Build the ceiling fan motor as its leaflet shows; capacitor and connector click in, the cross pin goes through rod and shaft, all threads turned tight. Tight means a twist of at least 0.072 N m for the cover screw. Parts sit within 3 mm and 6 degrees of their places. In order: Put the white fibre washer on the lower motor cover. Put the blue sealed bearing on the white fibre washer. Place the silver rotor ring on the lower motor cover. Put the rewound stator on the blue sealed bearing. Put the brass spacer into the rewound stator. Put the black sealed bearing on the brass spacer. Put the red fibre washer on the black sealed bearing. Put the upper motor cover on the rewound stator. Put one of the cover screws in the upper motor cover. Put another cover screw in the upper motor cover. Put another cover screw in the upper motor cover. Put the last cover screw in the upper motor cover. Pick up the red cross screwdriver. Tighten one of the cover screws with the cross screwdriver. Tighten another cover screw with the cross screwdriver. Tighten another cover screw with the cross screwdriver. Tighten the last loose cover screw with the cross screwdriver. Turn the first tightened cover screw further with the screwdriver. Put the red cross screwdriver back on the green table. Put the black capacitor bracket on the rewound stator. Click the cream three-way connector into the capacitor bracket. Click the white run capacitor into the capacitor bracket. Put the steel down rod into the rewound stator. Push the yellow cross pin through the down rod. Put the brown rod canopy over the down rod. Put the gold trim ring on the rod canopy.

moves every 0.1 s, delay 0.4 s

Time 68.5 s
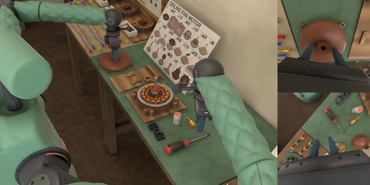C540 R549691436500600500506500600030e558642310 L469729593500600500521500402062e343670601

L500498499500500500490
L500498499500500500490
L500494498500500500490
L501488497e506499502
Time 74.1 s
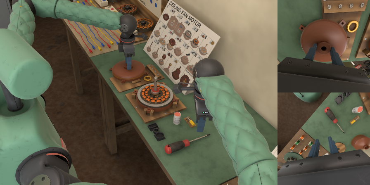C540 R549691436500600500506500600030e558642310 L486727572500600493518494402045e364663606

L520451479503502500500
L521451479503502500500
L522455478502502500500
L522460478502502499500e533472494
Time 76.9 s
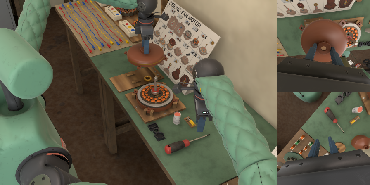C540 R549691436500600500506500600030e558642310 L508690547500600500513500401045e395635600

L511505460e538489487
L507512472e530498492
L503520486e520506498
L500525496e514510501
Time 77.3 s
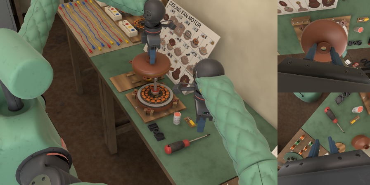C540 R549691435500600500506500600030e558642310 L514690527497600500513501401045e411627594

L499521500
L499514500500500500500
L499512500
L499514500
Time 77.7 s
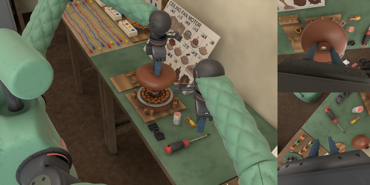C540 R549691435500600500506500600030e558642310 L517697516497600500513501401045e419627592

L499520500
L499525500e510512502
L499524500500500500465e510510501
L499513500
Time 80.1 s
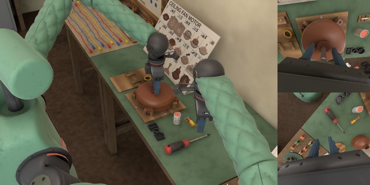C540 R549691435500600500506500600030e558642310 L517718517500600500513500401058e422635595

L499499500500500499460
L499499500500500500460
L499498500500500500490
L499498500500500500490
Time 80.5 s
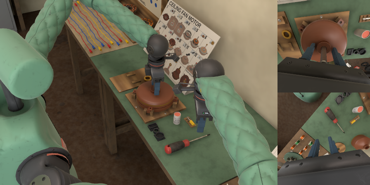C540 R549691435500600500506500600030e558642310 L517719517500600500513500401058e422636595

L499498500500500500490
hold
L499498500500502500500
L499498500500503500500
L499497500500504500500
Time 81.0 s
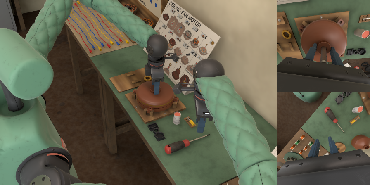C540 R549691435500600500506500600030e558642310 L517719517500600500513500401045e422636595

L499497500500504500500
L499497500500503500500
hold
L499498499500501500500
L499499499
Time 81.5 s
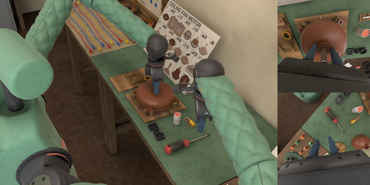C540 R549691435500600500506500600030e558642310 L517719517500600500508500400045e422636595

L499499500
L499499500
hold
hold
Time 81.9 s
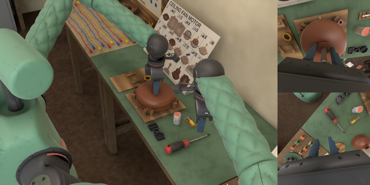C540 R549691435500600500506500600030e558642310 L517719517500600500506500400045e422636595

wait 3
L499500501
hold
hold
L499500500500500500513
hold
hold
L499499500
hold
L499494500e502498499
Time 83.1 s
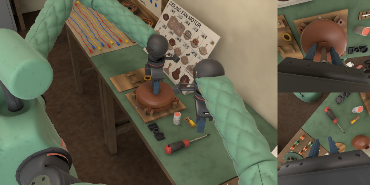C540 R549691435500600500506500600030e558642310 L517719517500600500506500400057e422637596

L499489500e501496498
L499478500e499492497
L499466500e496489497
L499459501e494488497
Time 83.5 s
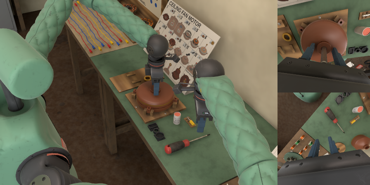C540 R549691435500600500506500600030e558642310 L517719517500600500506500400058e422636595

L498461503500499500500e494490497
L498469514500497500500e489495501
L498480529500495500460e483502505
L496491543500493500500e477510509
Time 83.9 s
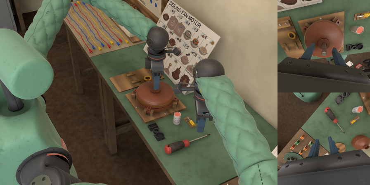C540 R549691435500600500506500600030e558642310 L517707517500600500506500400058e419631594

L495502550500491500500e476516511
L495511553500491500500e477519512
L496516552500491500500e480520511
L496520551500491500500e482521510
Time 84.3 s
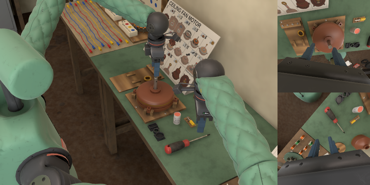C540 R549691435500600500506500600030e558642310 L516698528500600500512500401042e410631596

L496522549501491500500e485520509
L496524547501491500500e488520508
L496525546501491500500e489518507
L496526543500492500500e492516505
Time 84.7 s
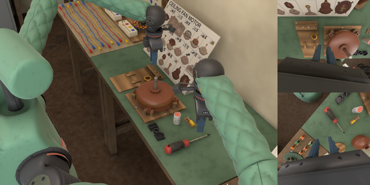C540 R549691435500600500506500600030e558642310 L515704549500600499525499403018e400639601

L497525539501492500500
L497522531501493500500
L498517522501495500500
L499510514500497499500
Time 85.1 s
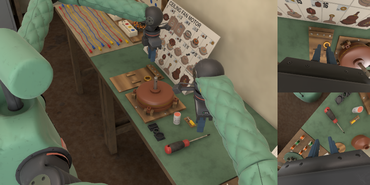C540 R549691436500600500506500600030e558642310 L514715569500600499537500407018e393646604

L499505507
L499501502
hold
L500498499
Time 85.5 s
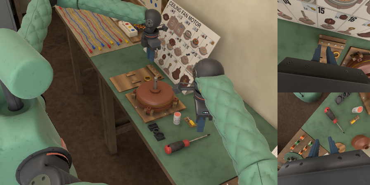C540 R549691436500600500506500600030e558642310 L513723580500600500544500410018e390651605

hold
hold
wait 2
L500498498
hold
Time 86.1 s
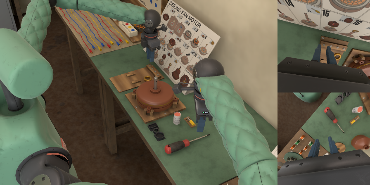C540 R549691436500600500506500600030e558642310 L513724581500600500544499410018e390651605

L500498498
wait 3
L499503499
L499510499
L499516499
L500517498501499500500e512502500
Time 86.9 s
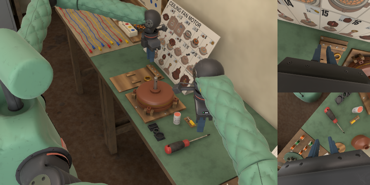C540 R549691436500600500506500600030e558642310 L513724580500600500544499410018e390651605

L500513498
L500507498
hold
hold
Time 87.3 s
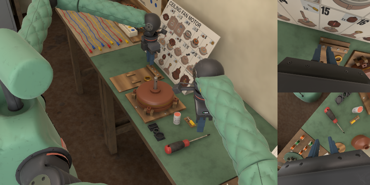C540 R549691436500600500506500600030e558642310 L513730580500600500545500411018e391653606

L499498500500500500489
hold
hold
hold
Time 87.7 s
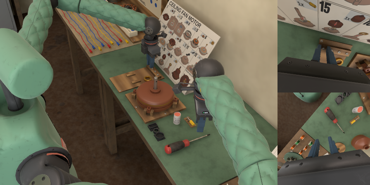C540 R549691436500600500506500600030e558642310 L513732580500600500545500411018e391653606

L500497499
L500492499500500500497
L500486498500501500500
L501478493500503500500
L504474485500505500500
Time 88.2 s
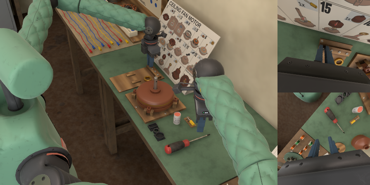C540 R549691436500600500506500600030e558642310 L513732580500600500545500411008e391653606

L510471472500509500500e521485495
L515473460500513500500e530481493
L518477452500516500500e536482492
L519481448500517500500e539484491
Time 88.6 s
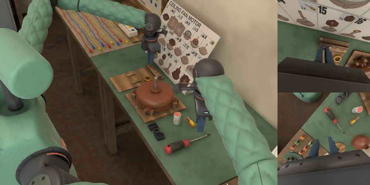C540 R549691436500600500506500600030e558642310 L514725578500600500542500409008e392651605

L519484447500516500500e542486490
L519487446500516500500e544486488
L520491446500516500500e546488487
L520494445500516500500e548490485
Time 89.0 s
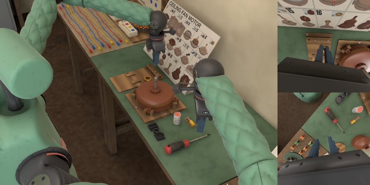C540 R549691436500600500506500600030e558642310 L521716560500600500522500402008e403644602

L520497445499517500500e548492484
L519501446499517500500e549495483
L518506451500515500500e547499483
L516509455500514500500e544502484
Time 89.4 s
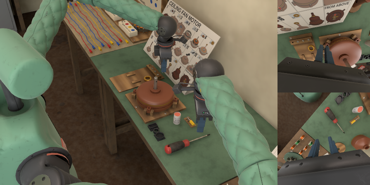C540 R549691435500600500506500600030e558642310 L529712538500600501500501400008e419638597

L512511465499511500500e535505487
L508509477499508499500
L504506487500505499500
L501503493
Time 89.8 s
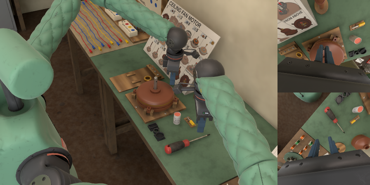C540 R549691435500600500506500600030e558642310 L537715517499600501477501403008e437635590

L500501497
hold
hold
hold
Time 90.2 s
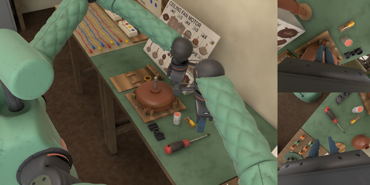C540 R549691435500600500506500600030e558642310 L539718510500600501469501405008e443636587

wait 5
L498499502
hold
L498499502
hold
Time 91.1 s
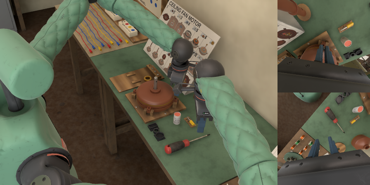C540 R549691435500600500506500600030e558642310 L540718509500600501469501405008e444636587

hold
L498503500
L498508500499500500500
L498511501
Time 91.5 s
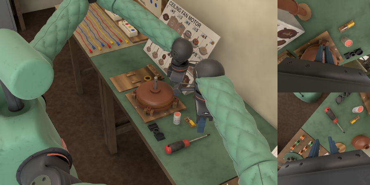C540 R549691435500600500506500600030e558642310 L539719510500600501469501405008e443636587

L499510501
L499507500
L499505500
hold
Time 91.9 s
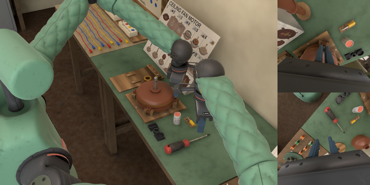C540 R549691435500600500506500600030e558642310 L539722510500600500469500405008e443638588

L499500501501500500505
L499499501
hold
hold
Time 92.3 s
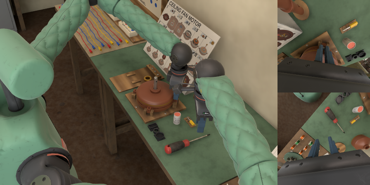C540 R549691435500600500506500600030e558642310 L539724510500600500469499405008e444640588

hold
L499499501500500499510
hold
hold
hold
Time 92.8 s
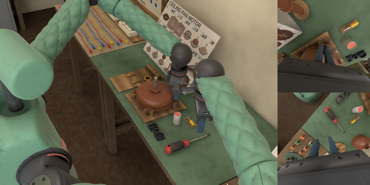C540 R549691435500600500506500600030e558642310 L539724510499600500469500405008e444639588

L499495500e503498498
L498490500
L496483507500499500500
L491479520500497500500
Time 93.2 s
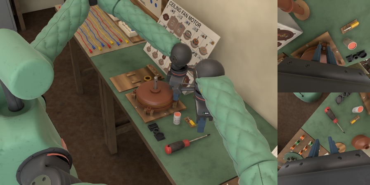C540 R549691435500600500506500600030e558642310 L539724510500600500469500405018e444640588

L486479534500496500500e472501513
L481485544500495500500e465504516
L479492550500494500500e462508517
L479498554500494500500e461512517
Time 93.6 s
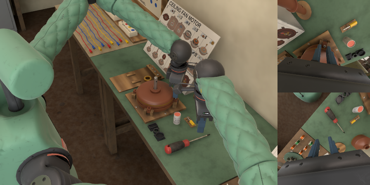C540 R549691435500600500506500600030e558642310 L538719513500600500471500404018e440637589

L479502554500494500500e463516516
L479505551500494500500e465516514
L479507551500494500500e467516512
L479509552500494500500e467517511
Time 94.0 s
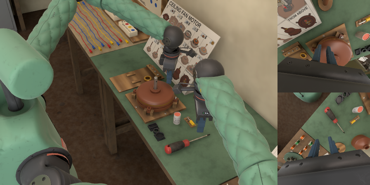C540 R549691435500600500506500600030e558642310 L530715533500600500478500402018e423639596

L480510550500495500500e471517509
L481511546501495501500e474516508
L484510538501496501500e482512505
L488507529501496500500
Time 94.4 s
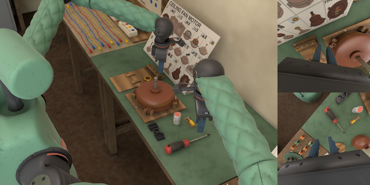C540 R549691435500600500506500600030e558642310 L523718554500600499486499401018e406645602

L492504517
L495502510
L498500504500499500500
hold
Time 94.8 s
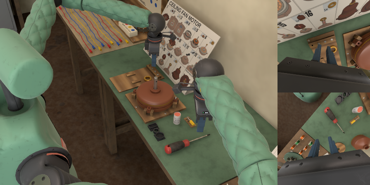C540 R549691436500600500506500600030e558642310 L516723571500600500493500400018e395651605

hold
hold
hold
hold
